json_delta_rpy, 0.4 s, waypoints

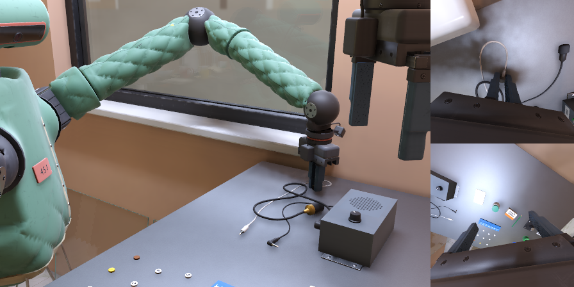R 683 -564 1239, 0 0 -100, 0 -100 0, 110. L 823 36 915, 0 1 -100, 34 -94 -1, 13. Camera 471 -983 1361, 8 95 -30, 100 -8 0

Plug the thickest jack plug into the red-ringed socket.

{"right": {"position": {"x": -0.1, "y": -0.2, "z": 0.0}, "rotation": {"roll": 0.1, "pitch": 0.0, "yaw": 0.0}}, "left": {"position": {"x": -1.5, "y": -0.9, "z": 0.4}, "rotation": {"roll": 0.0, "pitch": -0.2, "yaw": 29.2}, "grip": 0.08}}
